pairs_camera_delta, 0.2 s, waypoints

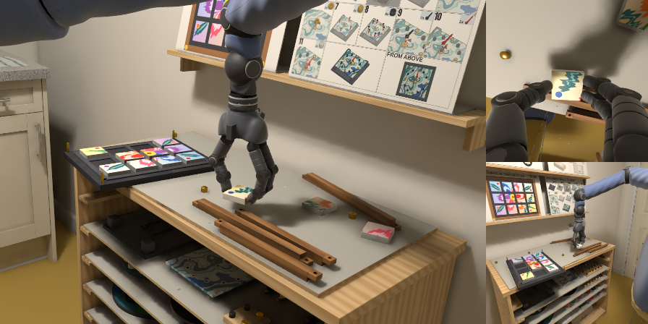R -4 56 1124, -2 94 35, 84 21 -51, 53, tips 0 -38 177, 15 38 178, -15 38 178. Base. Camera 493, 7 -94 -33

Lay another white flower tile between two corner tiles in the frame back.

position x=-52 y=-15 z=+30 rotation rx=+0.6 ry=-9.5 rz=-3.2 grip=-15 thumb thumb_x=+0 thumb_y=+13 thumb_z=-3 index index_x=+0 index_y=-10 index_z=-2 middle middle_x=+0 middle_y=-10 middle_z=-2 | base forward=+0 left=+0 turn_left=+0.0
